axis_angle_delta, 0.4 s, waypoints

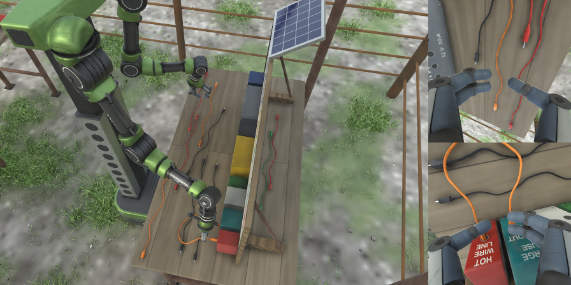R 514 -449 933, 4 13 -99, 10 99 14, 24, tips 0 -21 130, 12 20 131, -12 20 131. L 336 284 951, 33 -1 -94, -94 1 -33, 24, tips 0 21 129, 12 -20 131, -12 -20 130. Base. Camera 612 -872 2248, -10 55 -83, 98 18 0

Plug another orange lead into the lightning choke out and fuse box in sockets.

right position: -4.4 15.4 0.7; rotation: 0.21 -0.13 -0.97 28.2; gripper: 2.5; thumb: 0.0 0.0 0.0; index: 0.0 0.0 0.0; middle: 0.0 0.0 0.0
left position: 1.2 6.2 -1.3; rotation: 0.58 0.82 -0.04 3.0; gripper: 2.5; thumb: 0.0 0.0 0.0; index: 0.0 0.0 0.0; middle: 0.0 0.0 0.0
base: 0.0 0.0 0.0
